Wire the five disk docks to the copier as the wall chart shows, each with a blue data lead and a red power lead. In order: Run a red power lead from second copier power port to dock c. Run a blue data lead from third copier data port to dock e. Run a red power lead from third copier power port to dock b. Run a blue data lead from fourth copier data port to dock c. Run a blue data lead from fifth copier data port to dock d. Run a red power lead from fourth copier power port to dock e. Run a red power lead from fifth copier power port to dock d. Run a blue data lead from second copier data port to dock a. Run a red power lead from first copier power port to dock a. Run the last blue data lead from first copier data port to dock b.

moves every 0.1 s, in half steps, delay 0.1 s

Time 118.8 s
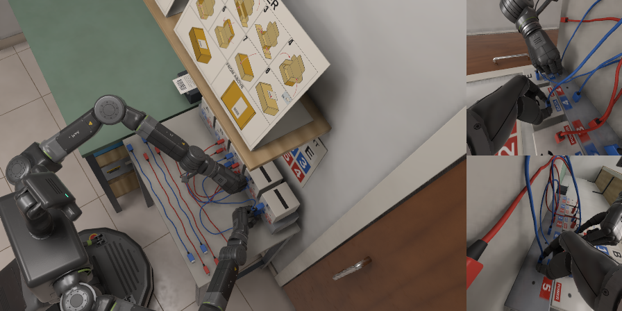C565 R555873365576545546450496587005t516532625i516558626m507545563r490543556l478542551e503821258 L541853388571559538452501588004t516466624i516440626m507455563r490457556l478458551e432798425

R496498499 L497500501
R489496498 L492498497
R489496498 L492498497
hold
Rt502529489i505473488
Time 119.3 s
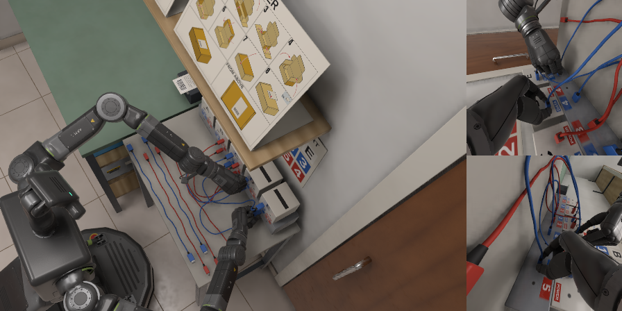C565 R555873365577545546451496587005t515531625i516558626m507545563r490543556l478542551e502823255 L541853388570559539451500587004t515467624i516440626m507455563r490457556l478458551e431799427

Rt503531488i506471487 Lt501480493i503522492r500500499
Rt503532487i506470485 Lt500488496i502514495l500500499
Lt501487496
hold
L493494496
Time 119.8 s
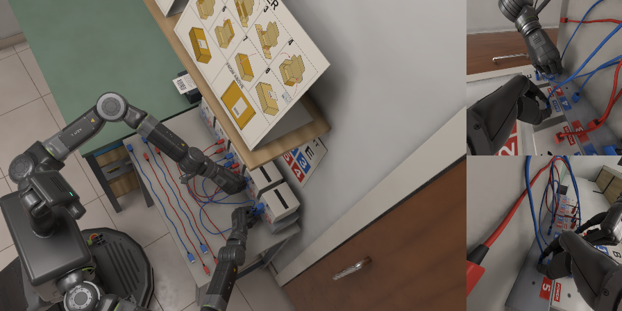C565 R555873365577545546451496587005t514532625i516558626m507545563r490543556l478542551e502823255 L541853388570559540451500587005t514468624i515440626m507455563r490457556l478458550e431799427

hold
Lt502484495i503516495
Lt502481493i503519493
Lt503478492i504521492
Lt503476491i504524490
Rt504531488i506471486 L492496494500502500500t502484495i502516494
Rt503521493i504481492m500499503r500499502l501499502 Lt500497499i498505498
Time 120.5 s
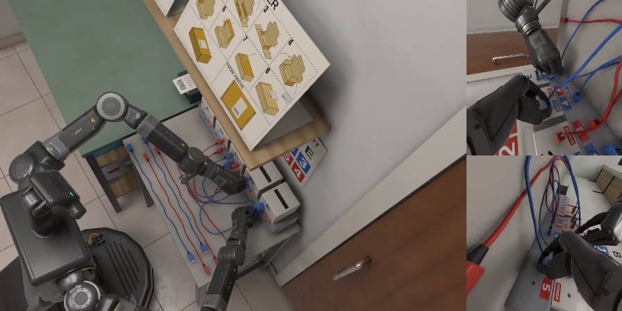C565 R555873365577545546451496587005t514532625i516558626m507545563r490543556l478542551e502823255 L541853388570559540451500587004t515467624i520440626m507455563r490457556l478458550e431799427

R491496496t501506497i501497497m500497506r500498507l501497504 Lt499501500i497499500
R488496497t501498499i499506499m500499509r500498508l501498507 L490496493t500502500i499499500
R483496496499500502500t500497499i498506499m500499507l500499506 L486496493t500501500i499498500
R473492489493500507500i498505500m500501505r500499503l500500505 L473496487502500497500t500502500i499497500
R462488482488502511500i499502500r500500502l500500504 L458496480502498497500t500503500i499496500
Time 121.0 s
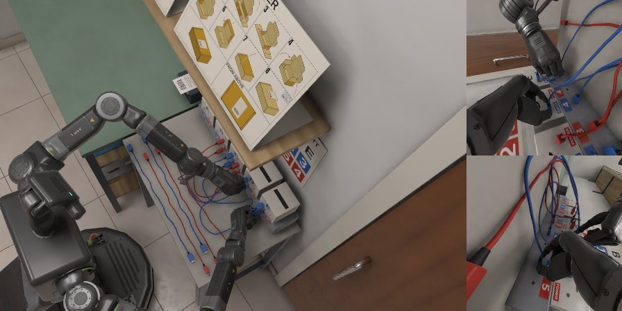C565 R552873363576547545451496587010t515529624i516565625m507543573r490540565l479539559e501822253 L538852386571559539452500587009t514471625i515437626m507455563r490457556l478458550e430800428

R453478473486506514500l500500502 L445492475503490495500i499496500m500500502r500501501l500501501
R444468468487514513500r500500501l500499500e484488463 L435488471502480497500t501500499i500498499r500501502l500501503
R443448460492526509500l500500499e476520446 L429484470501470498500t501498500i500500499m500501507r500502506l501503504
R442434454496534502500 L423482475501462498500m500501504r500501504l501502505
R447426453500538500500 L414484488500458500500i500501500m499501507r500503504l501501503
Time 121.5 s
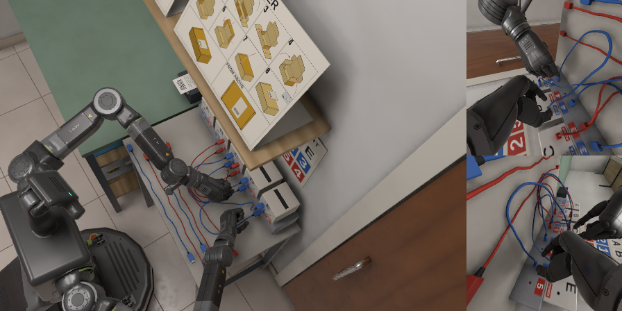C565 R541866355576557532462500592011t515529624i515565625m507544574r490540566l479539560e497820243 L525850380566556550439500579011t515472624i515434625m507456567r490459560l478461554e428803432

R454436460501540498500 L412488506500458500500m499500505r500502503e500482493
R466454468500540500500 L427494523502458501500m499500505r500501503l501500502e502480489
R476470475498540499500 L445498533502458501500m500500502r500500502
R484484480498540499500 L454504544502456501500m500500501r500500502l500500502
R489490483500540500500 L452508554501456503500m500500501r500499502l500500502
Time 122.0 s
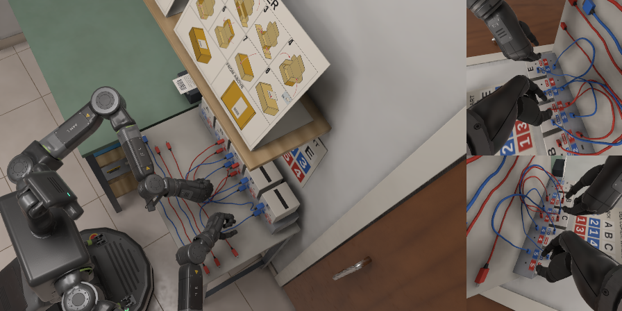C565 R533854345583556505494500600011t515529624i515565625m507544574r490540566l479539560e496820242 L507849384545556570416501554010t515471625i515435626m506457574r490461564l479461558e428800431

R493494486500540500500 L446508567501456503500e492498509
R494494487498538499500 L440508573500458500500e483498518
R494496487498540499500 L437508576500458500500e481496518
R496498485500540500500 L439510577502458501500
R497504486500540500500 L440510576502456501500
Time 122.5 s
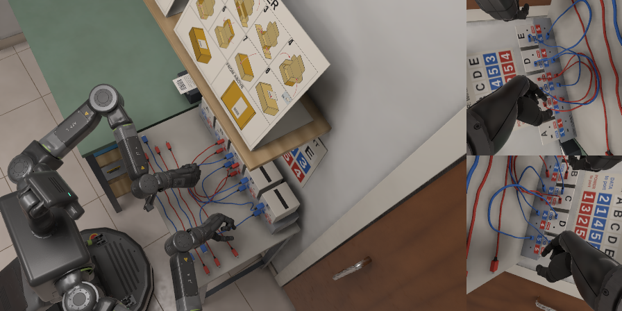C565 R531853341580556478527500596011t515529624i515565625m507544574r490540566l479539560e501820252 L492851401518556581402501521010t515471625i515435626m506457574r490460566l479461559e424800435

R502506487498538499500 L440510576502456501500
R502506489498538499500 L443508575502458501500e478506522
R501508491498540499500 L447508568501458503500e482490512
R501510491500540500500 L459508554500458500500e494470494
R502520489500538500500 L467518546498460499500e504466483
